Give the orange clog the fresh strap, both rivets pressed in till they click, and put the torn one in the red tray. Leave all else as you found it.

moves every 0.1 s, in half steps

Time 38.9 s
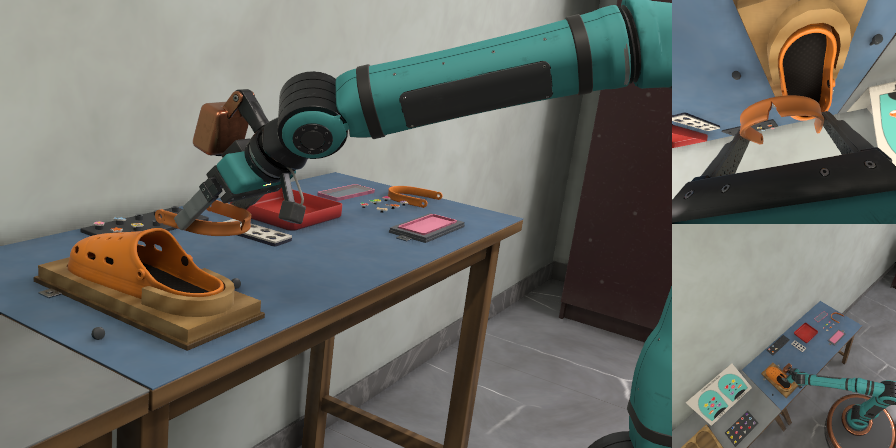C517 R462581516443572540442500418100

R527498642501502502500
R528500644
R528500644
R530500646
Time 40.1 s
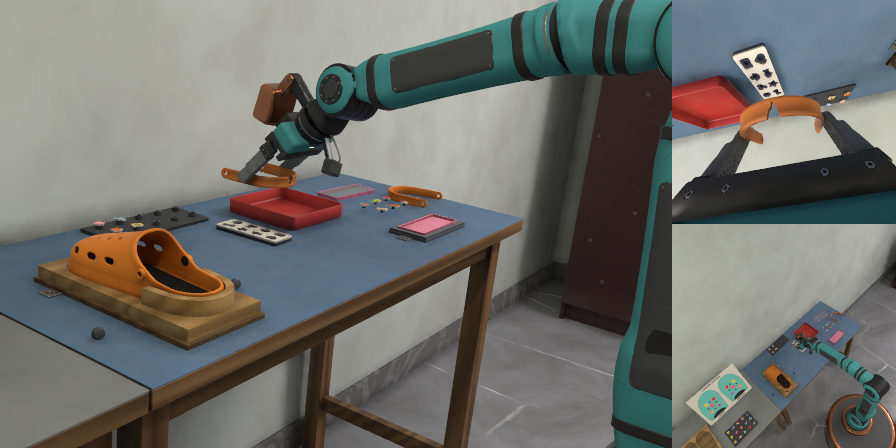C517 R476582590443572540441499419100

R528502645502502499500
R527500643
R527500643
R528506643
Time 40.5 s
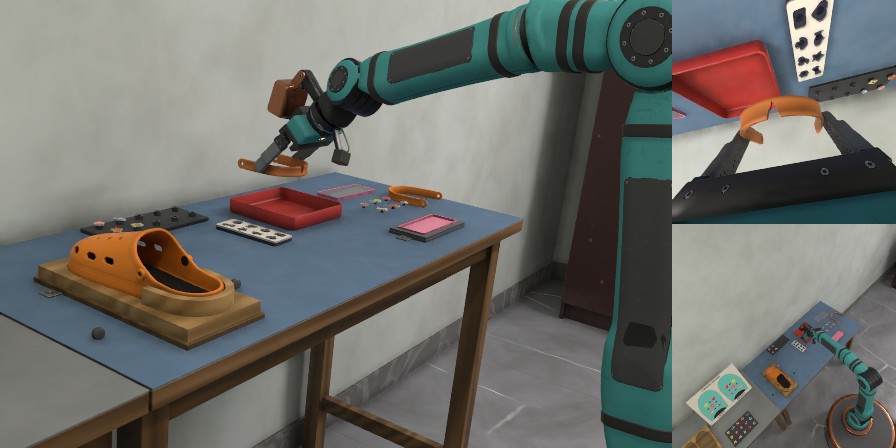C517 R480583615444572541441500419100

R527514642501502502500
R523536619
R516566583
R509580543502502499500
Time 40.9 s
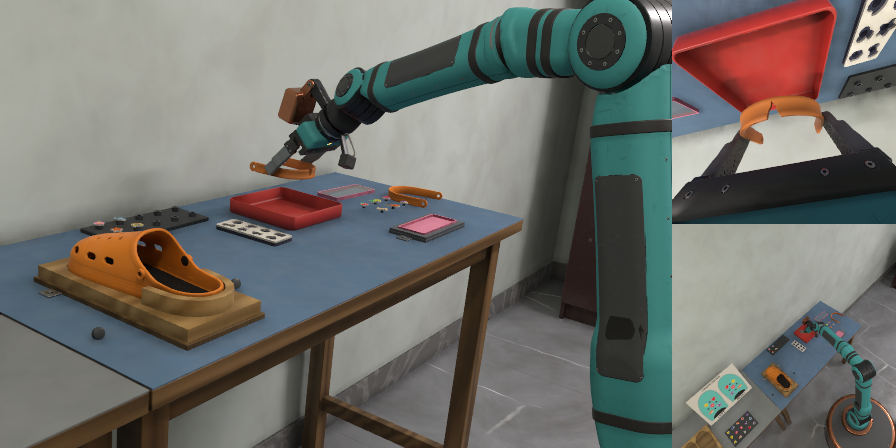C517 R483591635443571541441499420100

R505572516
R502546503
hold
R500506497
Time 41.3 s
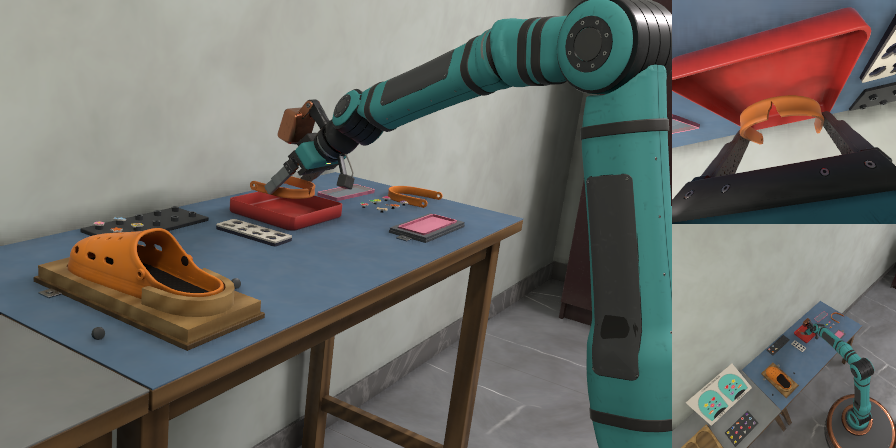C517 R484599636444572542440500420100

hold
hold
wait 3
R499496496
hold
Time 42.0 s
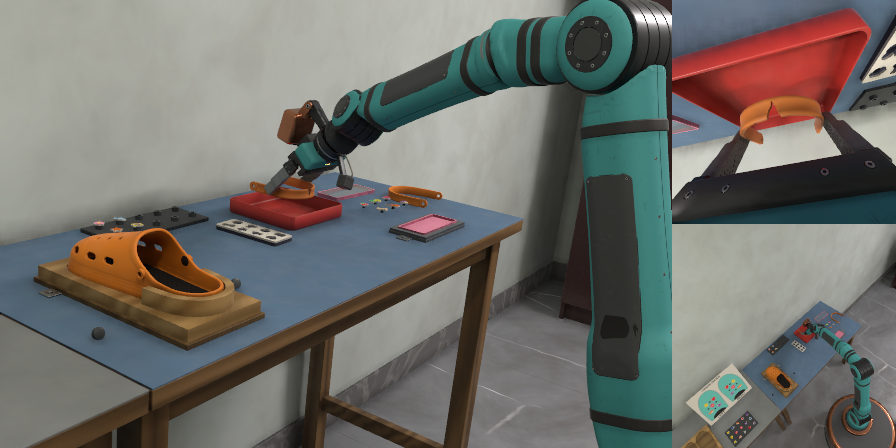C517 R484599636444572542440500420100

hold
hold
hold
R503512500501500502500
R502528503
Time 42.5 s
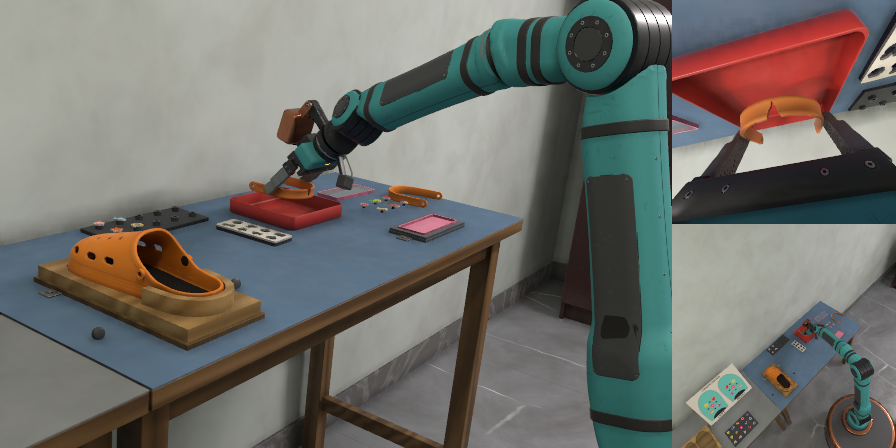C517 R484599636444571542440500420100

R502544503
R500550500
R500544497
R500532497
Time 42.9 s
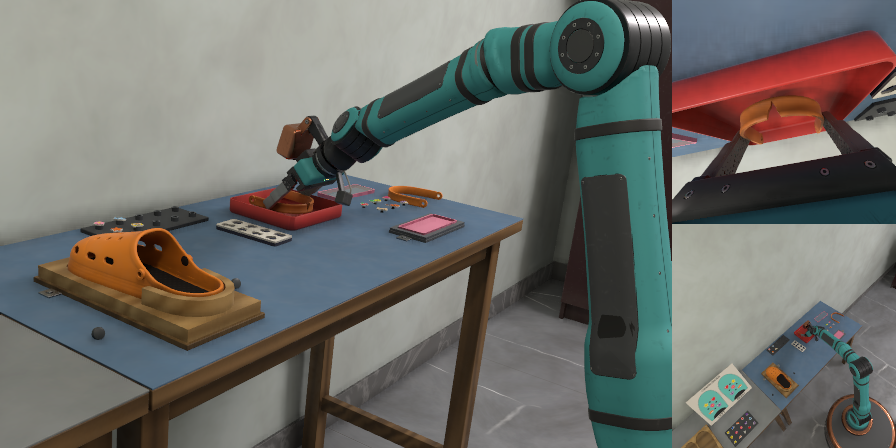C517 R484607636444571542440500420100

R502516499
hold
hold
hold
